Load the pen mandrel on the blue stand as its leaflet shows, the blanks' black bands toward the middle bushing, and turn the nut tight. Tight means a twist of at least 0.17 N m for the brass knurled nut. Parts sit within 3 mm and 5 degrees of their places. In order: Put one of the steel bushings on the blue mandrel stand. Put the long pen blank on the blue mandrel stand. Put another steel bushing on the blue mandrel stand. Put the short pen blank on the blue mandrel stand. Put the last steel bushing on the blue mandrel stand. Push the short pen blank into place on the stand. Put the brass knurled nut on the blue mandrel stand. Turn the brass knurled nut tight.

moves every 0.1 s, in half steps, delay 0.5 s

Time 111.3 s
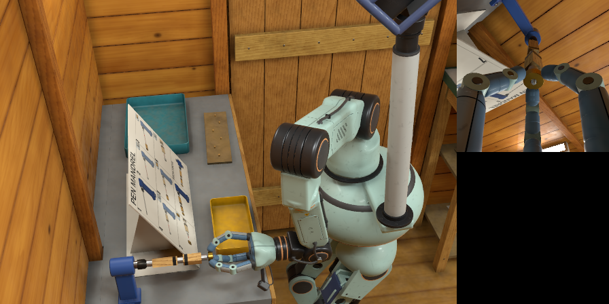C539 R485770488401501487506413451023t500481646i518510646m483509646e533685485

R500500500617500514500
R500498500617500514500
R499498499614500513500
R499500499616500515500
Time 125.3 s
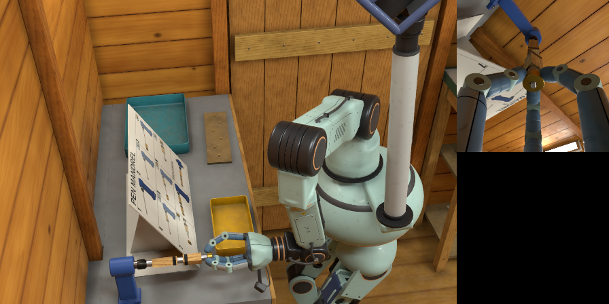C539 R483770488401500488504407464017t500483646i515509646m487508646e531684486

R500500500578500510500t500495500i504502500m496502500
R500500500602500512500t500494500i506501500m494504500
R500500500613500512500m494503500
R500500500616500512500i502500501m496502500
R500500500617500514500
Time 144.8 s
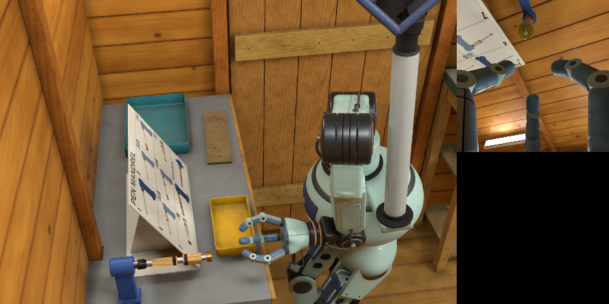C539 R504760491401500488508425434050t500467647i529516647m471517646e555675481

hold
hold
hold
hold
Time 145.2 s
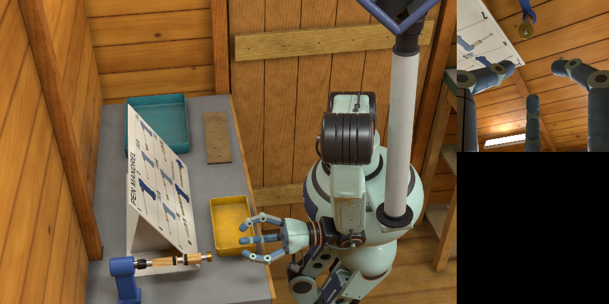C539 R504760491401500488508425434050t500467647i529516647m471517646e555675481

done
